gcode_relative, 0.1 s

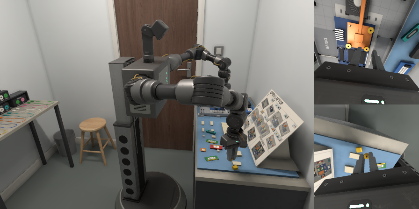R 520 -259 888, 0 0 -100, -84 -55 0, 14. L 491 518 880, 1 -1 -100, 100 6 1, 31. Base. Camera 414 -1078 1509, -26 88 -40, 96 27 -4

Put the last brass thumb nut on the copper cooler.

T1 G91 G1 X0.0 Y0.0 Z0.0 A0.0 B0.0 C0.0 S11.4
